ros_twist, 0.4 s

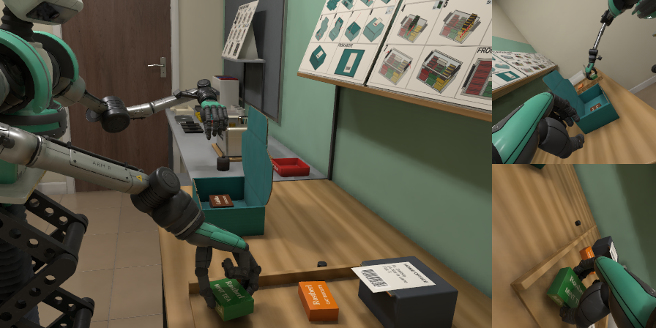R 447 -427 43, 10 -36 -93, 96 26 0, 49, tips 16 15 124, 23 79 125, 6 78 125, -10 40 63, -21 39 57. L 526 277 170, -2 -50 -87, -7 87 -50, 21, tips 15 -29 124, 21 -65 125, 4 -65 125, -13 -66 122, -28 -67 109. Base. Camera 313 -1041 459, 24 93 -28, 97 -24 3

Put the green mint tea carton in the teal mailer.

right_twist: {linear: {x: 0.017, y: 0.112, z: 0.170}, angular: {x: 0.00, y: -0.01, z: -0.09}}
right_gripper: {position: 0.034}
right_thumb: {thumb_x: 0.001, thumb_y: 0.009, thumb_z: -0.003}
right_index: {index_x: 0.002, index_y: -0.003, index_z: 0.000}
right_middle: {middle_x: 0.000, middle_y: -0.011, middle_z: 0.000}
right_ring: {ring_x: 0.000, ring_y: 0.000, ring_z: -0.011}
right_little: {little_x: 0.000, little_y: 0.002, little_z: -0.009}
left_twist: {linear: {x: 0.000, y: 0.000, z: 0.000}, angular: {x: 0.00, y: 0.00, z: 0.00}}
left_gripper: {position: 0.021}
left_thumb: {thumb_x: 0.000, thumb_y: 0.000, thumb_z: 0.000}
left_index: {index_x: 0.000, index_y: 0.000, index_z: 0.000}
left_middle: {middle_x: 0.000, middle_y: 0.000, middle_z: 0.000}
left_ring: {ring_x: 0.000, ring_y: 0.000, ring_z: 0.000}
left_little: {little_x: 0.000, little_y: 0.000, little_z: 0.000}
cmd_vel: {linear: {x: 0.000, y: 0.000}, angular: {z: 0.000}}
